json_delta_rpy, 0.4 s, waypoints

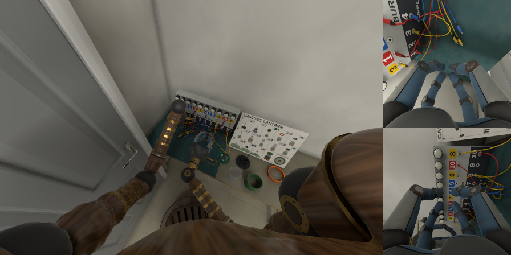R 529 -197 216, 80 -59 0, 42 57 -71, 36, tips 0 -28 179, 28 0 179, 0 28 179, -28 0 179. L 704 -12 185, 36 8 -93, -85 -38 -36, 18, tips 0 19 179, 19 0 179, 0 -19 179, -19 0 179. Base. Head -10 54. Camera 106 -14 945, 57 -11 -81, -18 -98 0

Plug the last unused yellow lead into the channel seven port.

{"right": {"position": {"x": -0.1, "y": 0.0, "z": 0.1}, "rotation": {"roll": -0.1, "pitch": -0.1, "yaw": -0.2}, "thumb": {"thumb_x": 0.0, "thumb_y": 0.6, "thumb_z": 0.0}, "index": {"index_x": 0.3, "index_y": 0.0, "index_z": 0.0}, "middle": {"middle_x": 0.0, "middle_y": -0.7, "middle_z": 0.0}, "ring": {"ring_x": 0.3, "ring_y": 0.0, "ring_z": 0.0}}, "left": {"position": {"x": -1.8, "y": 7.9, "z": -23.6}, "rotation": {"roll": 0.4, "pitch": 3.7, "yaw": 20.1}, "grip": 0.10, "index": {"index_x": 0.3, "index_y": 0.0, "index_z": 0.2}, "middle": {"middle_x": 0.0, "middle_y": -0.4, "middle_z": 0.2}, "ring": {"ring_x": -0.3, "ring_y": 0.0, "ring_z": 0.2}}, "base": {"forward": 0.0, "left": -0.1, "turn_left": 0.0}, "head": {"pan": 0.0, "tilt": -0.1}}
